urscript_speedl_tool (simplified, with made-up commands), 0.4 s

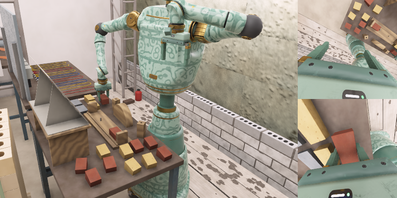R -307 752 1664, 0 100 -1, 90 0 44, 50. L 117 296 1080, 0 100 0, -75 0 67, 110. Base. Camera 800, 1 41 91, 100 -2 0

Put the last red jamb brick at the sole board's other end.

right: speedl(in_tool([-0.164, -0.057, -0.140, 0.00, 0.01, -0.06]), a=5)
right: rq_move(158)
left: speedl(in_tool([0.000, 0.000, 0.000, 0.00, 0.00, 0.00]), a=5)
left: rq_move(0)
set_base([0.000, 0.000, 0.000])
